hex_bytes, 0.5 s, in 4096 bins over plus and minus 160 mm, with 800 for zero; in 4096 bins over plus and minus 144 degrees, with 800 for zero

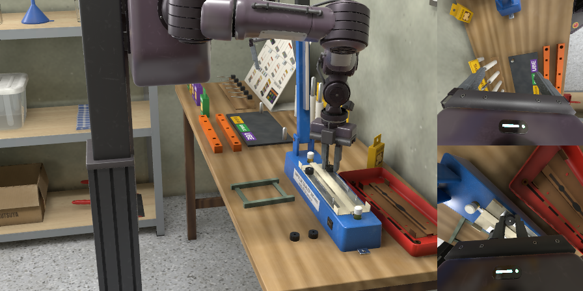R 293 644 1408, 0 100 1, 86 0 -51, 20. L 174 446 1745, 21 98 -7, -97 22 7, 110. Base. Camera 726, 0 38 92, 100 1 0

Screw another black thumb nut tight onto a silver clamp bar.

7F98028017FE7FEB9AFF0800800800800800800000800800800
